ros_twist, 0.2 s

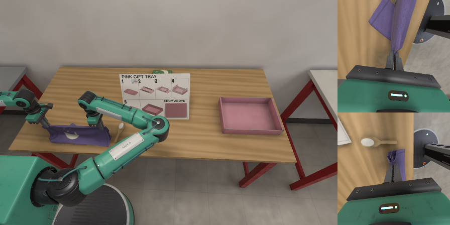R 439 -200 922, -13 -1 -99, -99 0 13, 3. L 444 129 923, -13 0 -99, -99 0 13, 4. Base. Camera -57 -642 1777, 58 6 -81, 5 -100 -4

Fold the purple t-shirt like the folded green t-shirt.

right_twist: {linear: {x: 0.042, y: 0.002, z: -0.055}, angular: {x: 0.00, y: 0.21, z: 0.00}}
right_gripper: {position: 0.004}
left_twist: {linear: {x: 0.044, y: -0.001, z: -0.052}, angular: {x: 0.00, y: 0.19, z: -0.01}}
left_gripper: {position: 0.004}
cmd_vel: {linear: {x: 0.000, y: 0.000}, angular: {z: 0.00}}
